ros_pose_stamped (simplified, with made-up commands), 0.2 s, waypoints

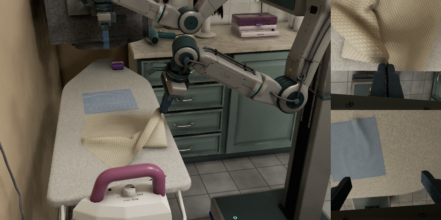R 724 -240 1084, 0 0 -100, 0 -100 0, 110. L 572 195 988, 23 -28 -93, 2 -96 29, 2. Camera 764 1209 1482, -17 -88 -44, -98 19 0
right_pose: {position: {x: 0.7237, y: -0.2399, z: 1.0845}, orientation: {x: 1.000, y: 0.000, z: -0.001, w: 0.000}}
right_gripper: {position: 0.1100}
left_pose: {position: {x: 0.5718, y: 0.1949, z: 0.9876}, orientation: {x: 0.982, y: 0.025, z: 0.114, w: 0.146}}
left_gripper: {position: 0.0020}

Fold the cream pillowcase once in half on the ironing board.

right_pose: {position: {x: 0.7241, y: -0.2401, z: 1.0841}, orientation: {x: 1.000, y: 0.000, z: -0.001, w: 0.000}}
left_pose: {position: {x: 0.5630, y: 0.1291, z: 0.9681}, orientation: {x: 0.965, y: 0.145, z: 0.039, w: 0.214}}
left_gripper: {position: 0.0008}
